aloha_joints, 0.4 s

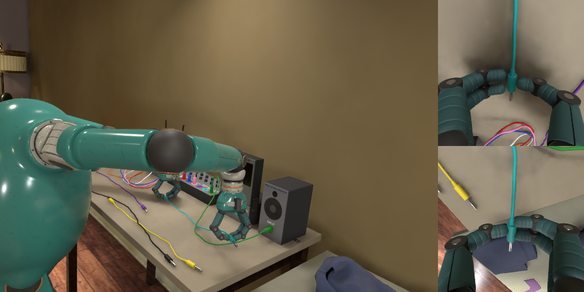R joints 66 95 -69 104 92 -80 43, 388 -479 86, -4 -13 -99, 95 -30 0, 6, tips 0 -11 128, 12 11 129, -12 11 130. L joints 76 22 -62 71 66 -99 53, 504 48 8, 0 14 -99, -99 11 2, 14, tips 0 16 129, 12 -15 131, -12 -15 131. Torso joints 485. Base. Camera -238 -1085 554, 66 72 -22, 75 -65 9
[1.332, 0.387, -1.079, 1.239, 1.147, -1.720, 0.932, 0.11, 0.000, 0.016, 0.129, 0.012, -0.015, 0.131, -0.012, -0.015, 0.131, 1.157, 1.655, -1.204, 1.811, 1.598, -1.403, 0.753, 0.05, 0.000, -0.011, 0.128, 0.012, 0.011, 0.129, -0.012, 0.011, 0.130, 0.485, 0.000, 0.000, 0.000]

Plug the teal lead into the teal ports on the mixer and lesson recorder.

[1.319, 0.381, -1.086, 1.228, 1.135, -1.703, 0.927, 0.11, 0.000, 0.016, 0.129, 0.012, -0.014, 0.131, -0.012, -0.015, 0.131, 1.157, 1.654, -1.204, 1.810, 1.598, -1.403, 0.753, 0.00, 0.000, 0.004, 0.117, 0.012, -0.001, 0.122, -0.012, -0.002, 0.122, 0.485, 0.000, 0.000, 0.000]
